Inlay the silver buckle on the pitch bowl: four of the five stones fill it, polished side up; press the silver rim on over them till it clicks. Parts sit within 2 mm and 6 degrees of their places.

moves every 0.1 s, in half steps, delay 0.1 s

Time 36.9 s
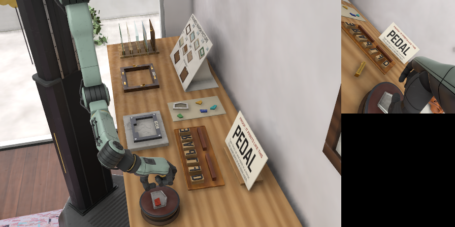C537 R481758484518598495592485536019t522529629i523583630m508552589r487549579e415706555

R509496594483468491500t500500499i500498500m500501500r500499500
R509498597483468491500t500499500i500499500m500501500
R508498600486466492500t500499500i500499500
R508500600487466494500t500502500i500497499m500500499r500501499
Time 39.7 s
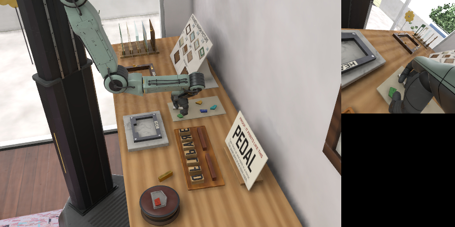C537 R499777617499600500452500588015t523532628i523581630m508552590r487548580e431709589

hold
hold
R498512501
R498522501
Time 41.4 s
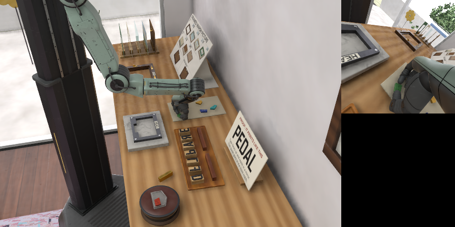C537 R499783616500600500452500588011t522535629i524577631m508552590r487548580e433708589

Rt500505498i500495498
Rt500506498i501494498m500500496r500500496
Rm500500496r500500497
Rm500500496r500500497
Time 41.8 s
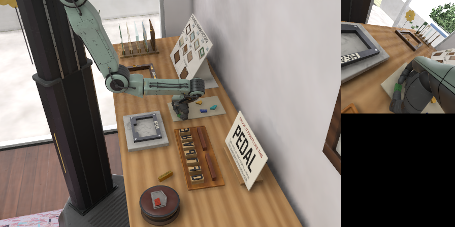C537 R499783616500600500452500588010t522535629i523577631m508551586r487549576e433708589

Rm500500496r500500497
hold
Rm500500496r500501497
R498492501
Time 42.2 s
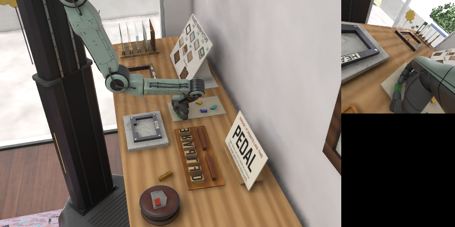C537 R499783616500600500452500588010t522535629i524576631m508552580r487549572e433708589

R498480501500502500500m500501497r500501497
R498462497500512500500
R497450490500524500500i501494497m500502498r500501498
R492450479500532500500
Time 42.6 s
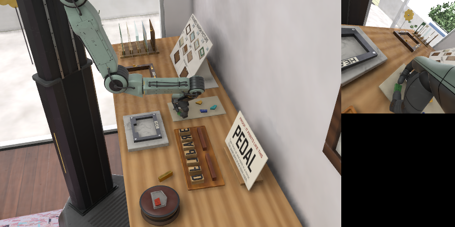C537 R499779616500600500456500590011t522535629i524576631m508552577r487550569e431709589

R491458468500536500500r499502499
R490466459500536500500
R491474454500536500500
R491480450500538500500
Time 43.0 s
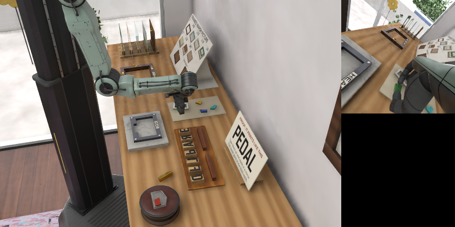C537 R498768609500600500480500598012t522535629i524576631m508554576r486552567e421711587

R490484448498538501500
R489488446498536501500
R489490446500536500500
R487492447500536500500
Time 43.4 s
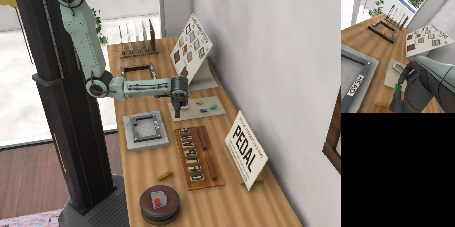C537 R496764598500600500509500600012t522535629i524576631m508554576r486552567e413712586

R489494446498538501500
R489496446498538501500
R490496448497536499500
R490496448497536499500
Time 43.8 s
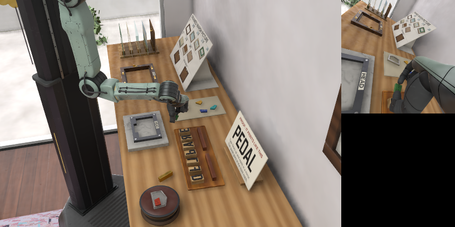C537 R494762585499600501537499593012t522535629i524576631m508554576r486552567e406712587

R489496446498536501500
R489498446498536501500
R491498445497536499500
R490498443497536499500
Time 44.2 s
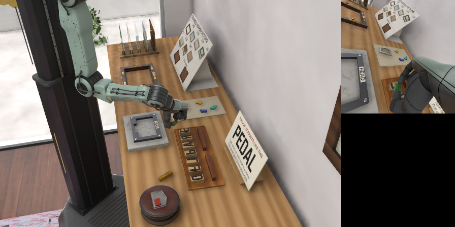C537 R492761573500600501561499579012t522535629i524576631m508554576r486552567e402712589

R488498444497538499500
R489500446498538501500
R490500448498536501500
R491500445497536499500
